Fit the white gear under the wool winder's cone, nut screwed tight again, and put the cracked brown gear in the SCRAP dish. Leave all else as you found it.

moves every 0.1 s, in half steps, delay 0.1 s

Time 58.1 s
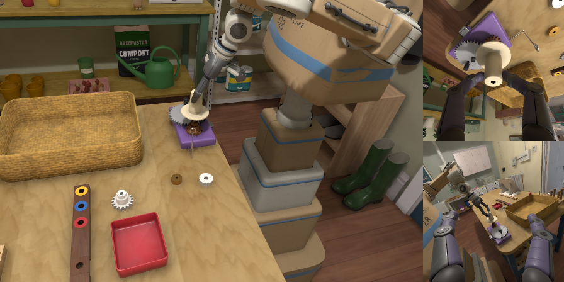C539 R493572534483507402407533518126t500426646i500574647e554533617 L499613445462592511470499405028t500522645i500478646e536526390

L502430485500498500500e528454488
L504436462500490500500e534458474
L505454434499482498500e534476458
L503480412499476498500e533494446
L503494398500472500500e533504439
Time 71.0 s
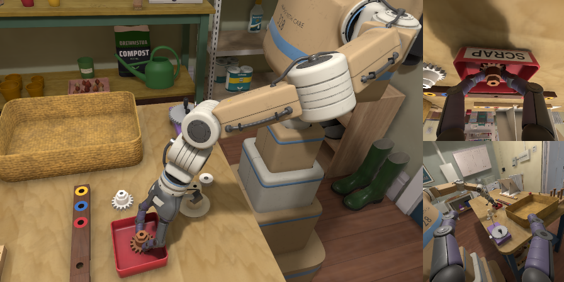C539 R493572534483507402407533518126t500426646i500574647e554533617 L473651350461590480544500410030t500523646i500476646e548558360

Li500496500
hold
L502494499
L502474499
L502450501
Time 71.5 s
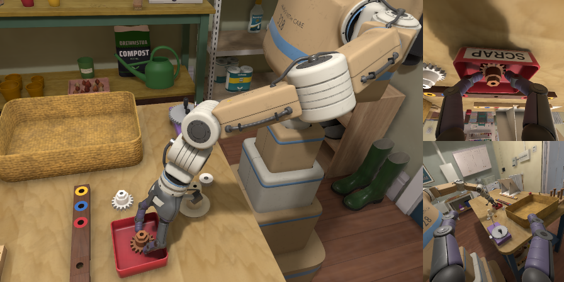C539 R493572534483507402407533518126t500426646i500574647e554533617 L473650350461590480544500410039t500529646i500472646e548557360

L500434506500508500500
L497434513500518500500
L493458519500526500500
L488486526502532499500
L486500526502534499500
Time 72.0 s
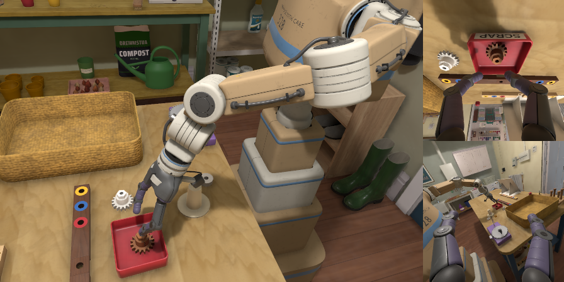C539 R494572534483507402407533518126t500426646i500574647e554533617 L471636354458590488527500404040t500529646i500472646e550550358

L488502526501534502500
L488500526501536502500
L491500527500536500500
L489500528500534500500
L489500528501534502500
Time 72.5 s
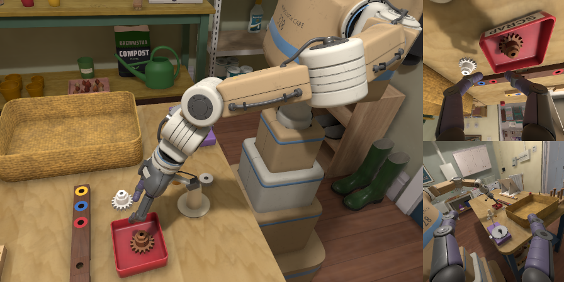C539 R494572534483507402407533518126t500426646i500574647e554533617 L467637362456590501497500400040t500529646i500472646e549551359

L489500528501536502500
L491500527500536500500
L491502527500534500500
L491502527501534502500
L489500528501534502500
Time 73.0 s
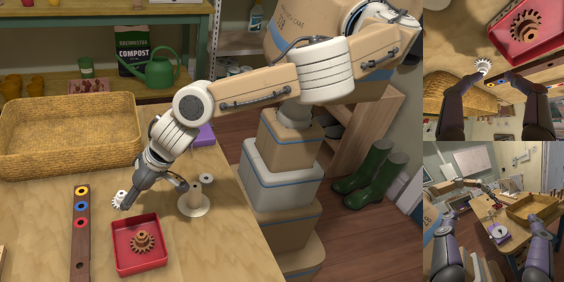C539 R493572534483507402407533518126t500426646i500574647e554533617 L463638371459589517461500408040t500529646i500472646e545552364

L490502525500532500500
L489514522500524500500
L492522515500512500500
L498514507501504502500
L502502501501502502500
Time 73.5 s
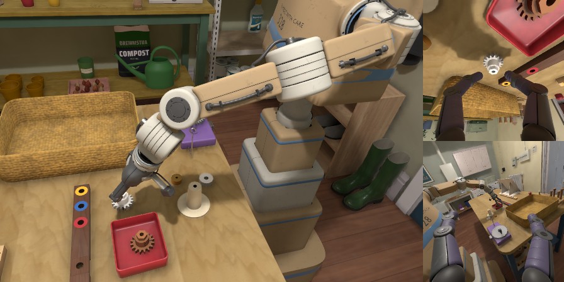C539 R493572534483507402407533518126t500426646i500574647e554533617 L460642376463590524445500416040t500529646i500472646e540557370

hold
hold
hold
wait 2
L495518503t500503500i500497500
L486536508501498498500
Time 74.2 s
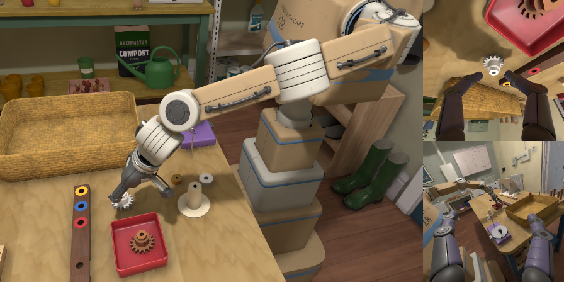C539 R494572534483507402407533518126t500426646i500574647e554533617 L459644376462589525445500417041t500529646i500472646e539558371

L484540510
L489534511
L495520505
hold
hold
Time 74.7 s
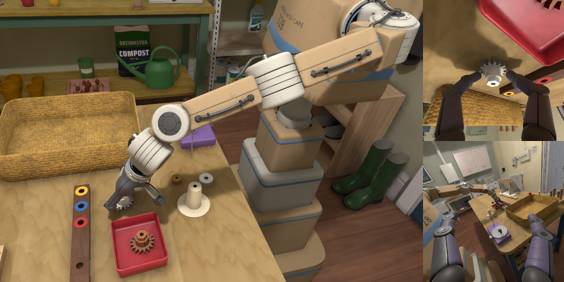C539 R493572534483507402407533518126t500426646i500574647e554533617 L456652378463590525445501416045t500532646i500470646e535568380

hold
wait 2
L506496500
hold
L506496500
hold
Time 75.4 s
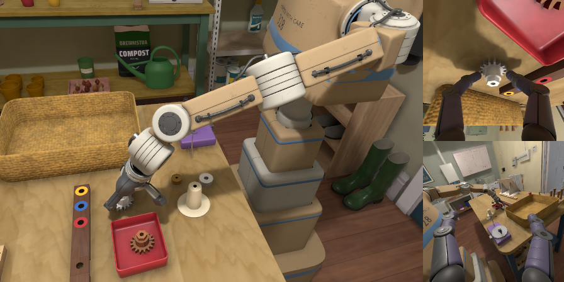C539 R493572534483507402407533518126t500426646i500574647e554533617 L456652378463590525445501416045t500532646i500470646e535567380

hold
Lt500496500i500504500
hold
Lt500496500i500504500
Lt500496500i500504500
Lt500496500i500504500
Lt500496500i500504500
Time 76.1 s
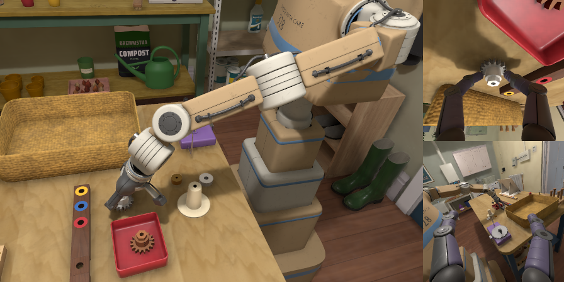C539 R493572534483507402407533518126t500426646i500574647e554533617 L456651378463590525445501416035t500526646i500474646e535567380

Lt500496500i500504500
Lt500496500i500504500
Lt500496500i500504500
Lt500500501i500501500
Lt500496498i500508497
Lt500491496i500515494
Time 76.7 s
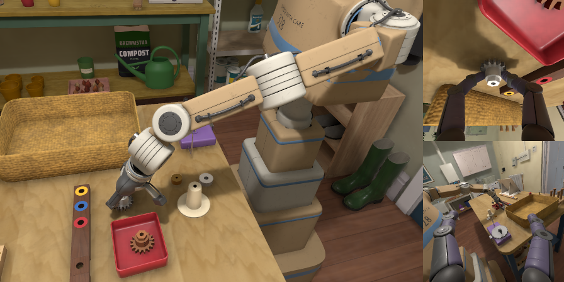C539 R493572534483507402407533518126t500426646i500574647e554533617 L456651378463590525445501416026t500522646i500479646e535567380

L506494498t500487495i500519493
L506474500
L504448501
L508424506
L513412517500498500500
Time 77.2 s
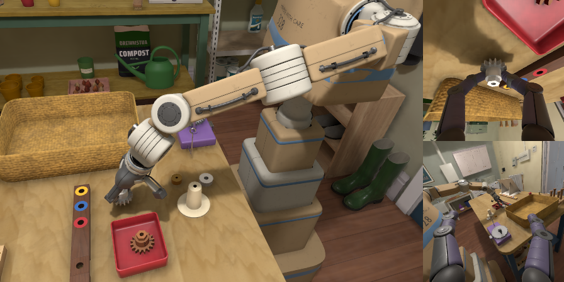C539 R493572534483507402407533518126t500426646i500574647e554533617 L456641379463589525445500416023t500520645i500480646e537558375

L525418539500496500500
L535430561500494500500
L539442574500492500500e522466475
L542452580501490498500e513476488
L545458583501490498500e509474495
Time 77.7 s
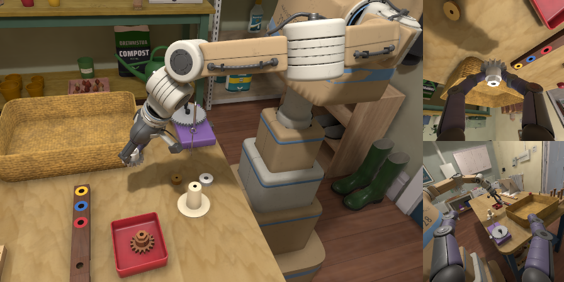C539 R494572534483507402407533518126t500426646i500574647e554533617 L465624396461589521452500412023t500520645i500480646e544544366

L547462581502492499500e503474503
L551464581502492499500
L555468582501490498500
L556474578501490498500
L560476577501490498500
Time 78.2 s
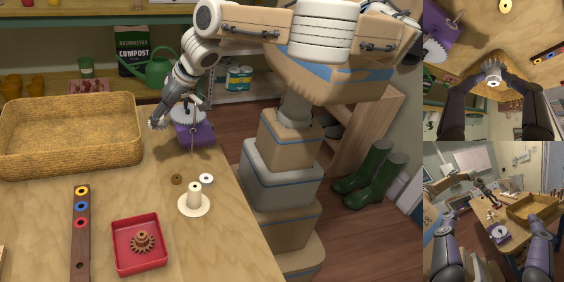C539 R493572534483507402407533518126t500426646i500574647e554533617 L478615418459589518460500408023t500520645i500480646e544537368

L564480576501490498500
L567484577500488500500e478472547
L564488576500490500500e474472559
L561494571501492498500e475478561
L549500559
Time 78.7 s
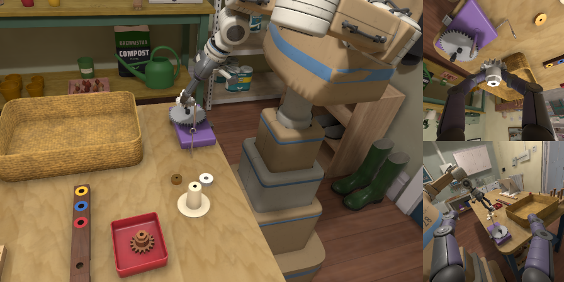C539 R493572534483507402407533518126t500426646i500574647e554533617 L496611441458590514470501405023t500520645i500480646e538530381

L532506541
L518506520
L507500504
hold
hold
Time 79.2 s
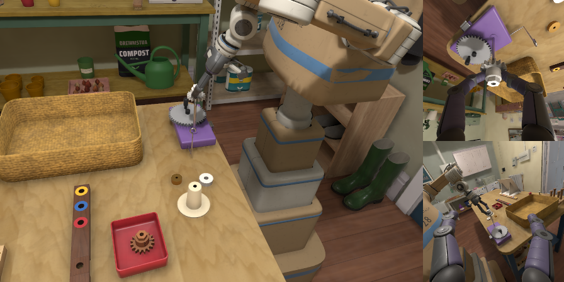C539 R493572534483507402407533518126t500426646i500574647e553533617 L499613445458590514470501405023t500520645i500480646e535530386

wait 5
L501498498
hold
L501498498
hold
hold
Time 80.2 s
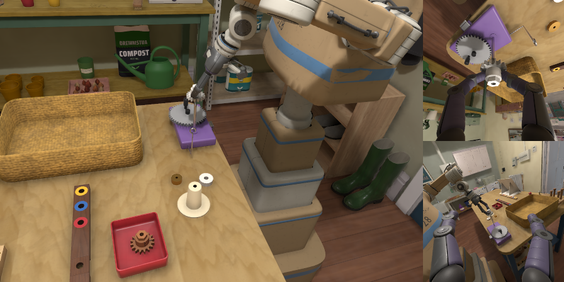C539 R493572534483507402407533518126t500426646i500574647e554533617 L499613445458590514470501405023t500520645i500480646e535530386

hold
L504500499
L504504499
L504508499
L503508497502502499500
L503508497
L503508497
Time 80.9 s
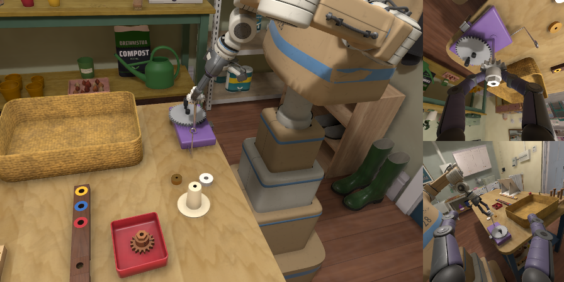C539 R493572534483507402407533518126t500426646i500574647e554533617 L499615445459590515469502405023t500520645i500480646e535532385

L504508499
L504508501
L504508499
L501506498
L501506498
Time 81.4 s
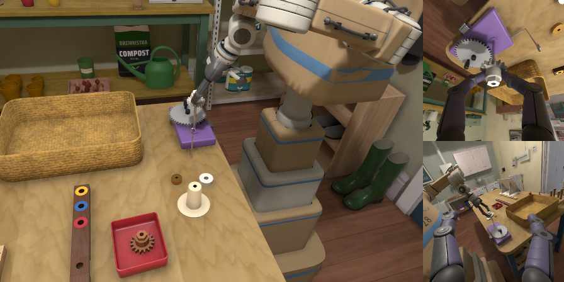C539 R493572534483507402407533518126t500426646i500574647e554533617 L499618445459590515469502405023t500520645i500480646e534534386

L504508499
L504506499
hold
hold
hold
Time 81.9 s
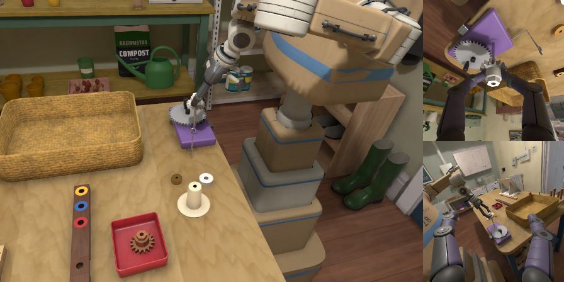C539 R493572534483507402407533518126t500426646i500574647e554533617 L499620445459590515469502405023t500520645i500480646e534535386

L503516497
L503534497
L501544498
L503548497
L503550497
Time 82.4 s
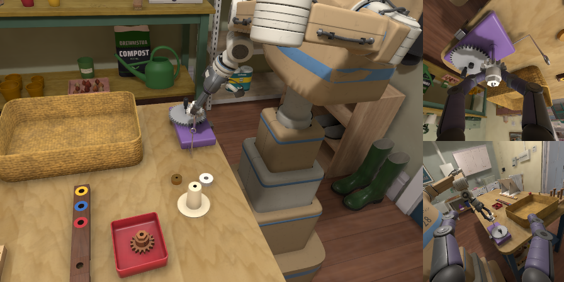C539 R493572534483507402407533518126t500426646i500574647e554533617 L499629445459590515469502405023t500520645i500480646e532543386

L503550497
L503544497e497530503
L503536497
L503520497
hold
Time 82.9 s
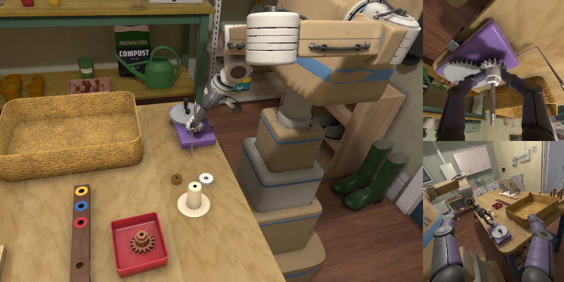C539 R493572534483507402407533518126t500426646i500574647e554533617 L499640445459590515469502405023t500520645i500480646e531551386

hold
hold
L503500497
L503504497
L503506497
L503508497
